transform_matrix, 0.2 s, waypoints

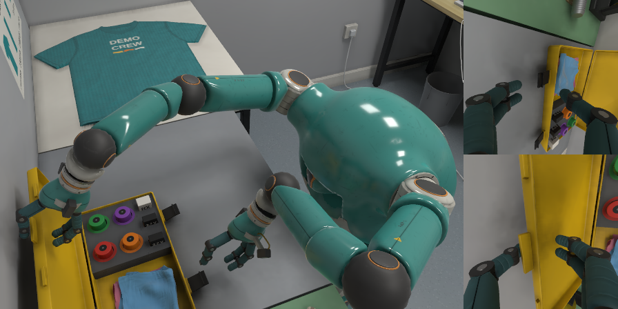R 796 -93 1003, 61 -9 -79, -78 9 -62, 46, tips 0 -32 145, 12 31 147, -12 31 147. L 479 53 862, 61 -8 -79, 78 -8 62, 60, tips 0 39 145, 12 -38 147, -12 -38 147. Base. Camera 696 509 1689, -35 -63 -70, -88 48 0
right matrix: -0.124 -0.780 0.613 0.796 -0.992 0.090 -0.086 -0.093 0.012 -0.619 -0.785 1.003; gripper: 0.046; thumb: 0.000 -0.032 0.145; index: 0.012 0.031 0.147; middle: -0.012 0.031 0.147
left matrix: 0.111 0.783 0.612 0.479 0.994 -0.081 -0.077 0.053 -0.011 0.616 -0.787 0.862; gripper: 0.060; thumb: 0.000 0.039 0.145; index: 0.012 -0.038 0.147; middle: -0.012 -0.038 0.147
base: 0.000 0.000 0.000

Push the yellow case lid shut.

right matrix: -0.124 -0.800 0.588 0.791 -0.992 0.094 -0.081 -0.093 0.010 -0.593 -0.805 1.009; gripper: 0.039; thumb: 0.000 -0.029 0.145; index: 0.012 0.026 0.147; middle: -0.012 0.026 0.147
left matrix: 0.112 0.786 0.608 0.478 0.994 -0.080 -0.079 0.053 -0.013 0.613 -0.790 0.862; gripper: 0.059; middle: -0.012 -0.038 0.146
